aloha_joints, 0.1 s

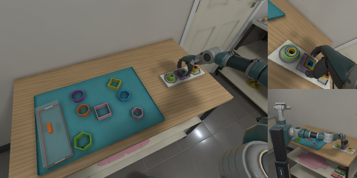R joints 92 104 -112 81 91 -33 2, 368 -673 874, 0 0 -100, 91 -42 0, 61, tips 15 8 124, 24 84 125, 7 85 126, -10 42 59, -22 40 54. Torso joints 687. Base. Camera 231 10 1493, 36 -47 -80, -77 -64 3
[1.608, 1.814, -1.948, 1.410, 1.594, -0.583, 0.035, 0.64, 0.015, 0.008, 0.124, 0.024, 0.084, 0.125, 0.007, 0.085, 0.126, -0.010, 0.042, 0.059, -0.022, 0.040, 0.054, 0.687, 0.000, 0.000, 0.000]

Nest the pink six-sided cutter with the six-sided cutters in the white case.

[1.614, 1.856, -1.862, 1.489, 1.575, -0.673, 0.005, 0.65, 0.015, 0.008, 0.124, 0.024, 0.085, 0.125, 0.006, 0.086, 0.126, -0.010, 0.041, 0.064, -0.022, 0.040, 0.056, 0.687, 0.000, 0.000, 0.000]
